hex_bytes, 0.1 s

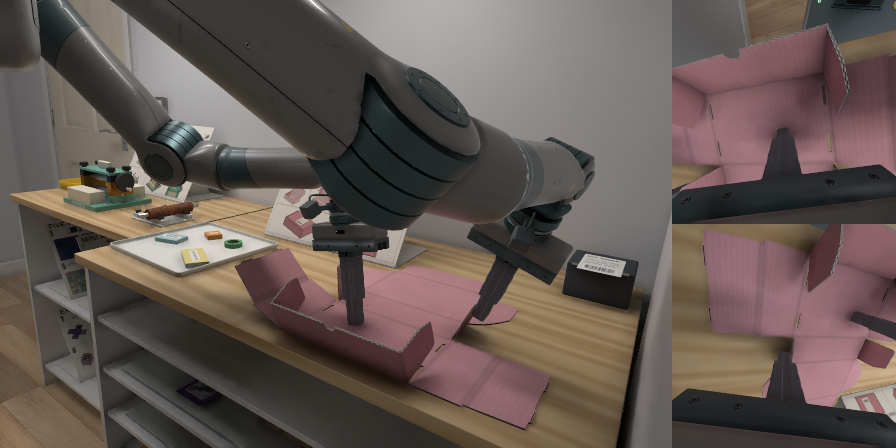R 247 314 669, -15 93 35, -77 -33 55, 0. L 48 359 719, 12 98 -19, -79 21 58, 0. Base. Camera 375, 1 26 97, 100 -4 0

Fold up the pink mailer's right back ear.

80B89385A83A86A7F1FFF800800800800800800FFF800800800
